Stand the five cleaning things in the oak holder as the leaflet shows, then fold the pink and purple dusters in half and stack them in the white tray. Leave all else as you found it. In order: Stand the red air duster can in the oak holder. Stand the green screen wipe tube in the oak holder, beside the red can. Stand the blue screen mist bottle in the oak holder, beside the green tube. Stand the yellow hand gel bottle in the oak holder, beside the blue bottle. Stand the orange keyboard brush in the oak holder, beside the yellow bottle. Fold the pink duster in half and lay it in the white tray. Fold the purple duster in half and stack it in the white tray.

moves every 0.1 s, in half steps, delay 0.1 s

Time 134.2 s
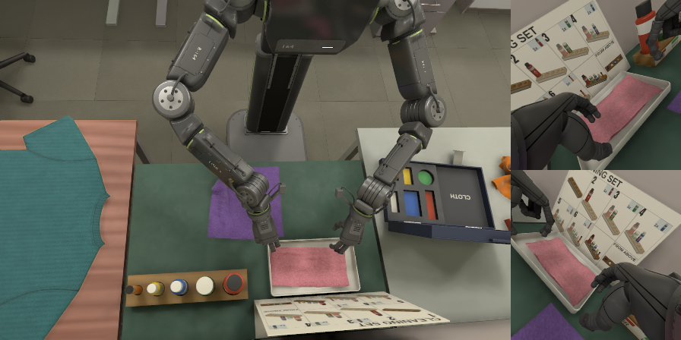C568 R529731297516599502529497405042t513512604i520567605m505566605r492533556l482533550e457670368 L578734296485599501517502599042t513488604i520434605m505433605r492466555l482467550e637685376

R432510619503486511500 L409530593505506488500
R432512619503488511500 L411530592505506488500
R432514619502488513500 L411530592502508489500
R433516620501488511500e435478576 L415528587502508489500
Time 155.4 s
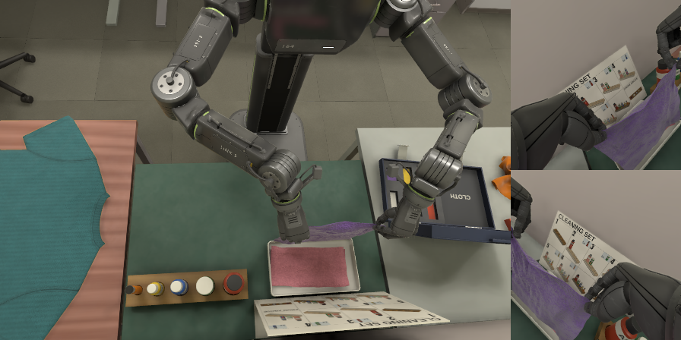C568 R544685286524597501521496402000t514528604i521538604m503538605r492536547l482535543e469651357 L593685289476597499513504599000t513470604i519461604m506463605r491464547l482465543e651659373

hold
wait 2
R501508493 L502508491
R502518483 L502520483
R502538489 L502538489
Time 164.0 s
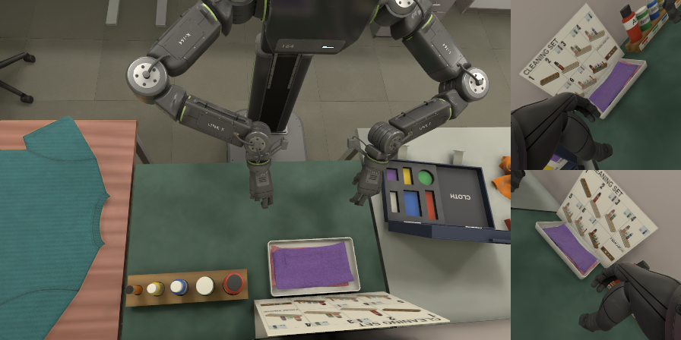C568 R525720320500600500522500402044t513511605i520568605m506568605r492534555l482533550e450659370 L596720324500600500513500599044t512489605i520432605m505432605r491466556l482467550e663671389

done
